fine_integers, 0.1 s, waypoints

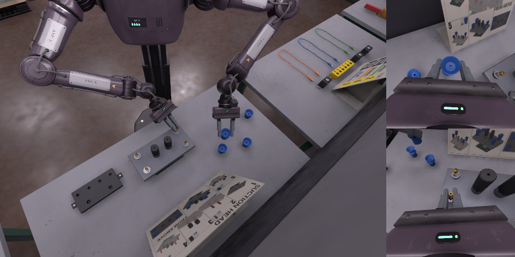R 405 79 125, 54 53 -65, 70 -71 0, 10. L 477 296 159, 76 -3 -65, -4 -100 1, 44. Base. Camera 843 54 923, -47 12 -88, 13 99 6
40451,7866,12467,-24028,-9888,-11015,1029,47732,29576,15871,28365,-473,13023,4429,0,0,0

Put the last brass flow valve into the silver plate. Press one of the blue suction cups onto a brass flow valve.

40499,7913,11922,-24069,-9863,-11044,30,47766,29531,15879,28415,-409,13138,3435,15,12,-5
